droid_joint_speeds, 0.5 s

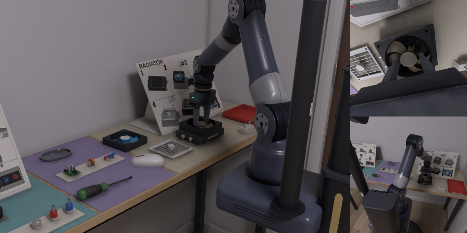R joints 27 39 89 0 52 -24, 461 -205 68, -1 0 -100, -6 -100 0, 52. Torso joints 491. Base. Camera -452 1210 692, 56 -76 -34, -80 -60 3

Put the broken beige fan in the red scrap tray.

[0.00, 0.01, -0.01, 0.00, 0.00, 0.00, 0.90, 0.000, 0.000, 0.000, 0.000]
